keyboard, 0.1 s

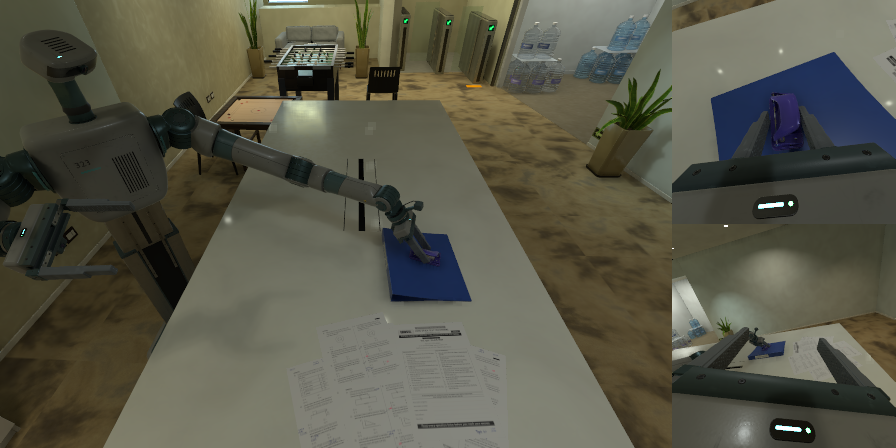R -438 410 453, 99 7 9, 6 36 -93, 128. L 301 806 775, 58 79 -20, -28 -4 -96, 55. Camera 842, -1 65 76, 100 2 0

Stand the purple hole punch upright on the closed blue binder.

L> w1 z35
